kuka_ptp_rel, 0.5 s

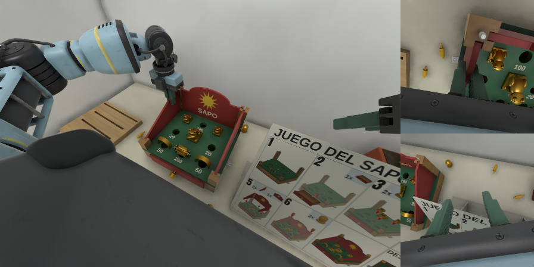R joints 110 42 -51 128 -103 101 53, 465 -145 326, 52 24 -82, 43 -90 0, 49. L joints 121 59 -91 98 -87 92 39, 516 352 162, 0 -1 -100, 0 -100 1, 7. Torso joints 411. Base. Camera 178 36 510, 55 29 -78, 47 -88 0

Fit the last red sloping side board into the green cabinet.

L: PTP_REL {A1 -0.14, A2 0.08, A3 -0.03, A4 0.22, A5 -0.26, A6 -0.23, A7 0.30}
L: GRIP(25.5)
